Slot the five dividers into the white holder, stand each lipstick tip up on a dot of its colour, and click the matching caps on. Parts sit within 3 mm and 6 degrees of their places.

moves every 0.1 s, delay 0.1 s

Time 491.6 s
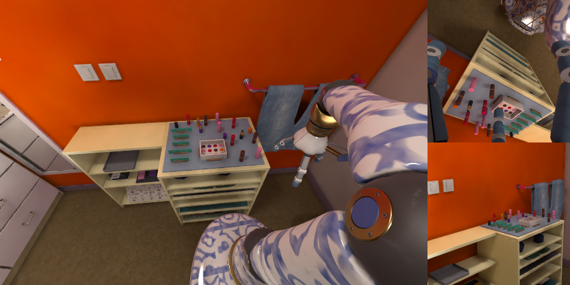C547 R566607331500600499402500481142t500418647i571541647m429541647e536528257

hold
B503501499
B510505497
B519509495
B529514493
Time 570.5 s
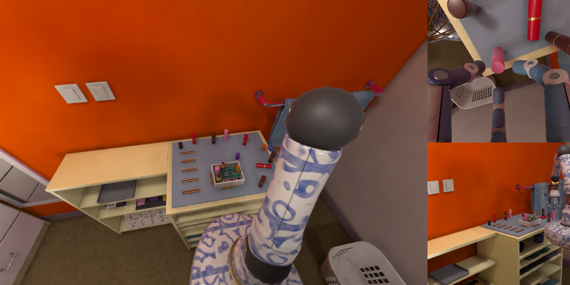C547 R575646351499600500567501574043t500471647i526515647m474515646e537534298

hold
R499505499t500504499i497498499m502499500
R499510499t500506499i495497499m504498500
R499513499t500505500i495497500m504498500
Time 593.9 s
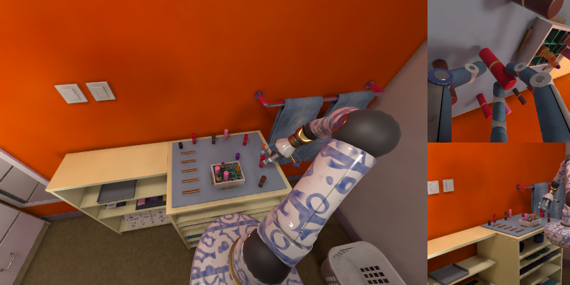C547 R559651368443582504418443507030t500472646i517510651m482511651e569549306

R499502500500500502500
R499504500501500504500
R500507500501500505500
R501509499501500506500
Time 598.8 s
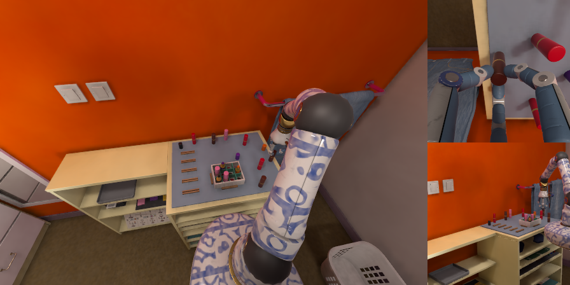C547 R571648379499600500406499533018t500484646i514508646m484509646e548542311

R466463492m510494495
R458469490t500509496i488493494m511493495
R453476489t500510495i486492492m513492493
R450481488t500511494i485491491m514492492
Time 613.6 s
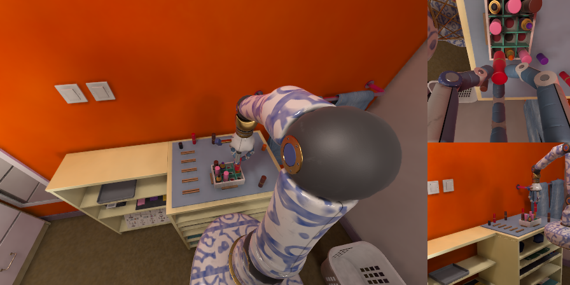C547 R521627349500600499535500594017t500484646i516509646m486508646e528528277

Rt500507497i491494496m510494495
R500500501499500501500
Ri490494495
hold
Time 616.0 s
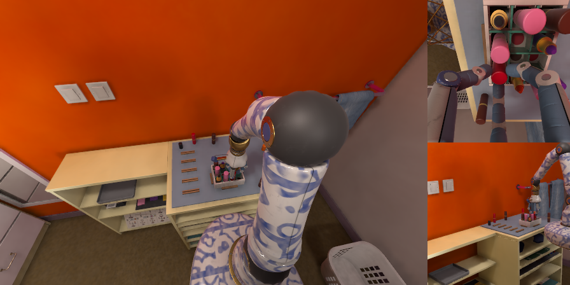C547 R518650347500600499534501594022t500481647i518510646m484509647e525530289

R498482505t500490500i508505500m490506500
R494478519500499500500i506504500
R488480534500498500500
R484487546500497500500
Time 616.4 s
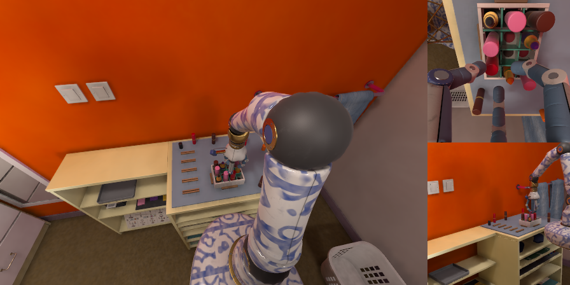C546 R516642355500600499532501595042t500471647i525514646m475515647e524531290

R483494550500497500500
R482498551500497500500
R482501552501497500500
R482502552
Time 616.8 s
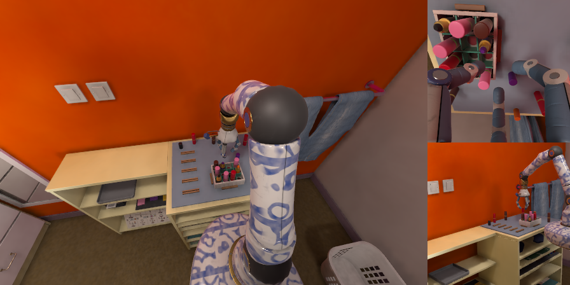C547 R509640373500600498529502596043t500471647i525514646m474515647e521535302

R482503552501497501500
R482504551501497501500
R483506551501497500500
R483507550501497500500
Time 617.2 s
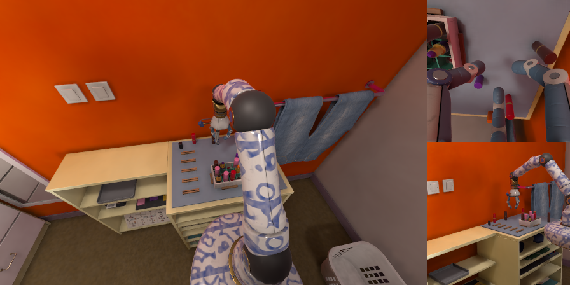C547 R501642397500600498524502597043t500471647i525514646m474515647e515550323

R484509546501497500500
R487510535
R491511523
R496507511502499501500
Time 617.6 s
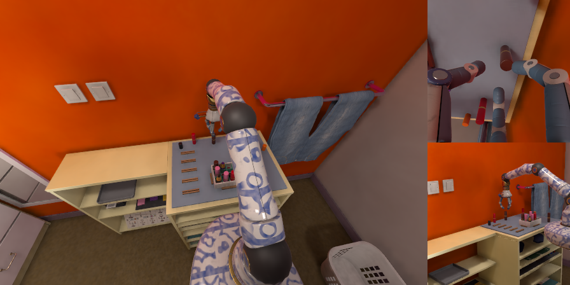C547 R495645411500600498522502598043t500471647i525514646m474515647e513563333

hold
R500499501501500500500
hold
R500500500
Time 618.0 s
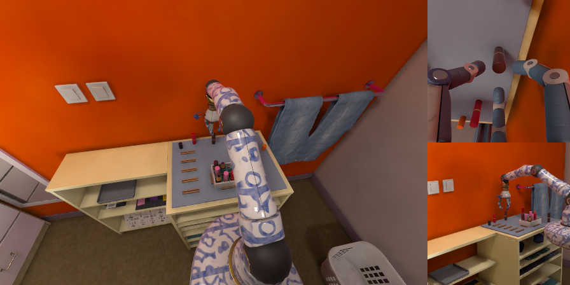C547 R495647413499600499521501598043t500471647i525514646m474515647e512566336

R501501499t500503500i498499500m503498500
R500505500t500505500i496498500m505497500
R500510500t500505500m505497500
R500513500t500505500i496498500m505497500
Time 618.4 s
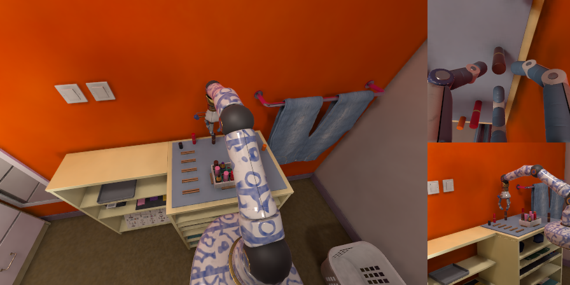C547 R495649413500600499521501598035t500475647i522513647m478513647e512566336

R500513500t500505500i496498500m505497500
R500511500t500505500i496498500m505497500
R500508500t500505500i496497500m505497499
Rt500505500i496497500m505497499
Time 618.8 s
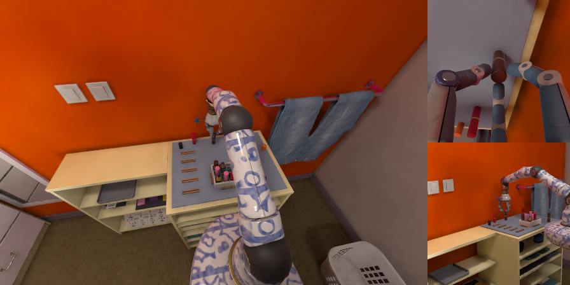C547 R495653413500600499521501598025t500480647i519511647m483510647e512568337

R500501500t500505500i496497500m505497500
Rt500499500i498499500m500499500
R500499499t500504498i494497497m506496497
R502491496t500509495i489494494m511493493
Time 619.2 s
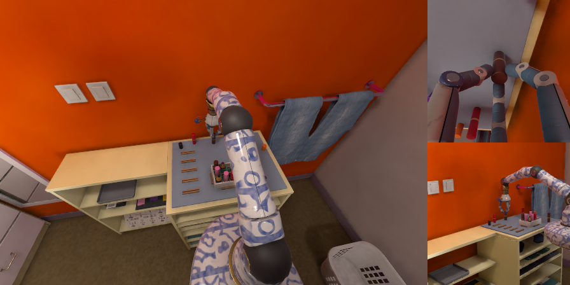C547 R495654413500600499521501598020t500482647i516509647m485508647e512568337

R504480490t500513494i485492492m516491491
R510471478t500509496i490495495m511494494
R516468467i491494495
R520469459i490494494
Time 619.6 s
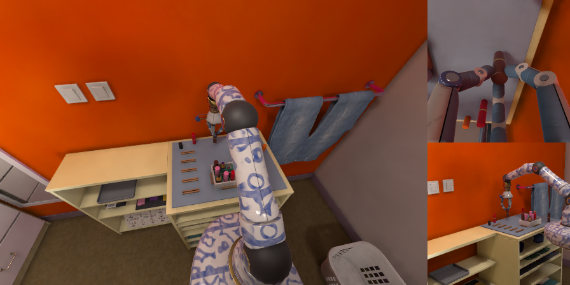C547 R499643405499600500521500598018t500484646i515509646m486508646e514556328

R522471455t500510496i488493494m512493494
R523474452t500511495i487492493m514492492
R524477451i486492493
R524479450
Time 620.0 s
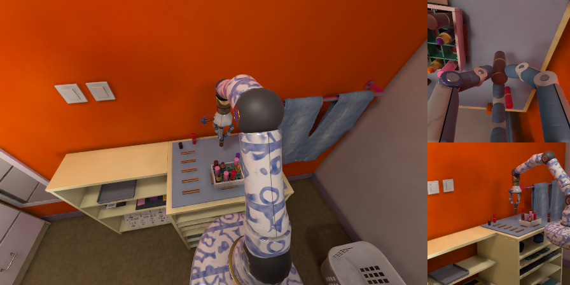C547 R508633386499600500521500598017t500484646i515509646m486508646e520540310

R524482450
R525484449
R526487448
R525491449
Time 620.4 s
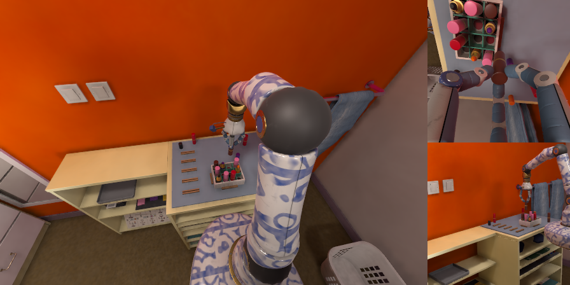C547 R517626368499600500521500598017t500484646i515509646m486508646e524532295

R523497453
R517505465
R511510478
R505508490
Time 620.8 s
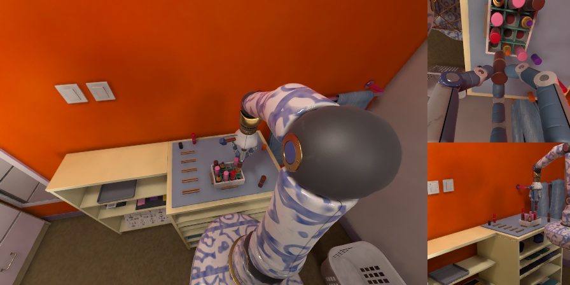C546 R526627350500600500521500598017t500484646i515509646m486508646e528528276

R502503496t500508497i491494496m510495495
R501500499499500500500
R500500500i491494495
R500501500t500508496m510494495
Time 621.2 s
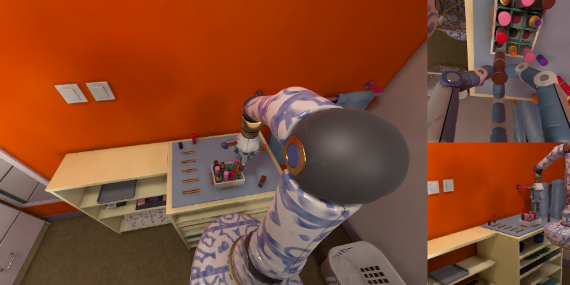C547 R526628349500600499521501598018t500484647i516509646m486508646e529528276

R500508500
R501516499
R501525500
R500531500
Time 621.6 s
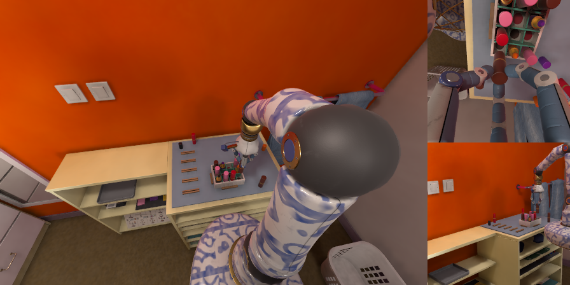C547 R526632349500600499521501598018t500484646i516509646m486508646e528528278

R500533500i490493495m511494494
R500531500t500510495i488492493m512493493
R500525500t500511495i487492493m513492492
R500518500i486492492m514491492
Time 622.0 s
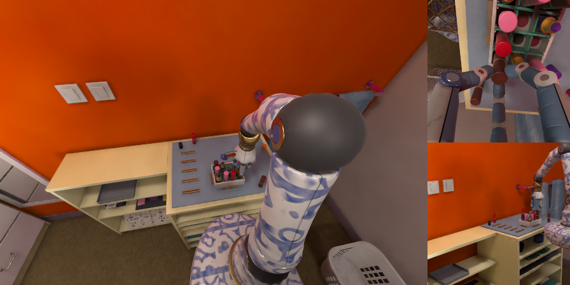C547 R527646348500600499521501598017t500484646i516509646m486508646e527529286

R500509500500500500500
Rt500508496i491494495m509494495
hold
hold
Rt500504499i495497498m505497498
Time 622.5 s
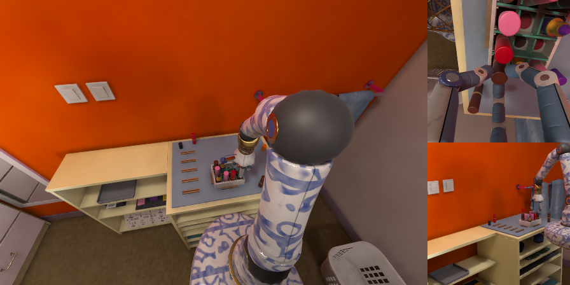C547 R527649348500600499521501598018t500484646i516509646m486508646e527530290

R501501500t500501500i499500500m501500500
Rt500499500i501500500m499500500
R500501500t500499500i501501500m499501500
Rt500498499i502501499m498501499
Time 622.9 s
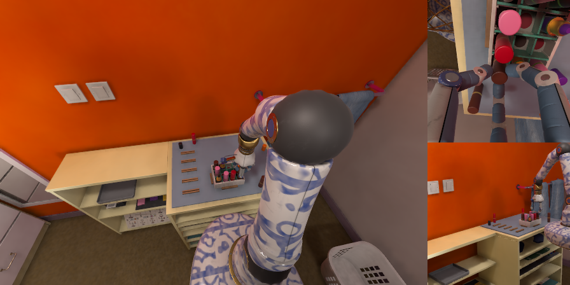C547 R527650348500600499521501598021t500482647i517509647m485509647e527530290

R499499501t500497499
R496492504t500491500i507504500m492504500
R491485510501499500500t500490501i508505501m491505501
R481481521502497500500
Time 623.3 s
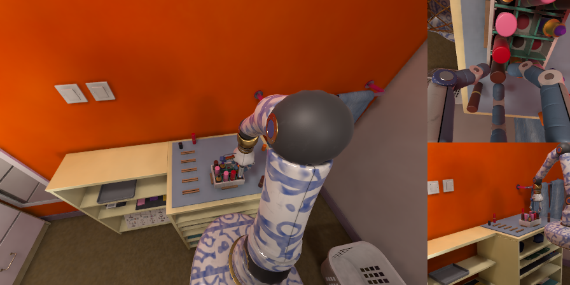C547 R525647350500600499521501598035t500474647i523513646m478512646e527530289

R471483530503494500500t500496500m496503500
R464487537504493500500
R462491540505493500500m499501500
R461494541505493500500
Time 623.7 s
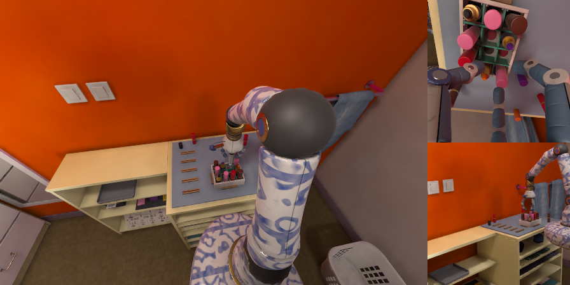C547 R511641365500600504512496599044t500470647i526515647m475515646e523532295

R461497541505492500500
R461498541505492500500
R461500541505492501500
R461501541505493501500
